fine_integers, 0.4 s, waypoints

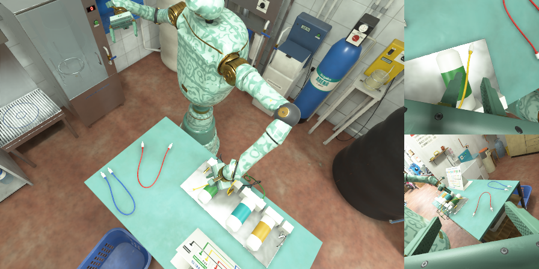R 331 -286 435, 33 89 -31, 86 -41 -29, 110. L 322 517 163, 28 -28 -92, -30 -93 20, 33. Base. Camera 636 742 1186, -36 -38 -85, -82 56 9
33098,-28592,43550,-18297,-8934,-10684,11000,32171,51736,16267,28289,-3840,4642,3273,0,0,0

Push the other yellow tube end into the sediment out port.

33097,-28605,43543,-18297,-8935,-10685,11000,36343,48111,7382,29535,-6323,5235,3273,-1,6,7
